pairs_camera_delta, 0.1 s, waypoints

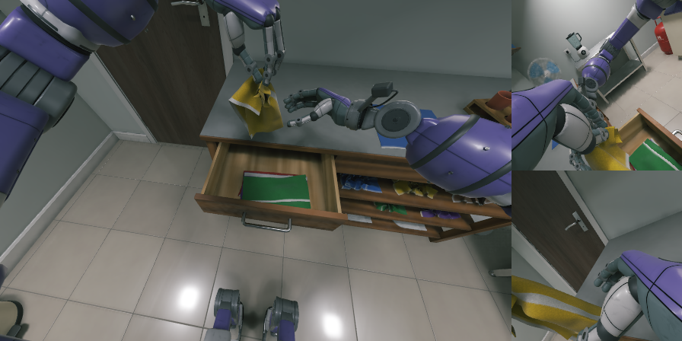R 91 -152 442, -92 21 33, 1 -83 56, 68, tips 15 6 124, 21 88 125, 4 88 125, -13 89 122. L 9 -176 314, 20 60 78, -93 -14 35, 0, tips 22 -45 122, 25 -59 127, 5 -55 126, -13 -50 122. Base. Head 8 56. Camera 1225, 0 -56 -83

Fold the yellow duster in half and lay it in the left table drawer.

R: position x=-13 y=+3 z=+4 rotation rx=-0.3 ry=-0.4 rz=-0.6 grip=+1 thumb thumb_x=+0 thumb_y=+0 thumb_z=+0 index index_x=+0 index_y=+0 index_z=+0 middle middle_x=+0 middle_y=+1 middle_z=+0 ring ring_x=+0 ring_y=+0 ring_z=+0 | L: position x=+0 y=+1 z=-1 rotation rx=-0.2 ry=-0.3 rz=-0.3 thumb thumb_x=-3 thumb_y=-23 thumb_z=-12 index index_x=-5 index_y=+21 index_z=-9 middle middle_x=+0 middle_y=+9 middle_z=-5 ring ring_x=+0 ring_y=+0 ring_z=+0 | base forward=+0 left=+0 turn_left=+0.0 | head pan=-0.1 tilt=-0.1
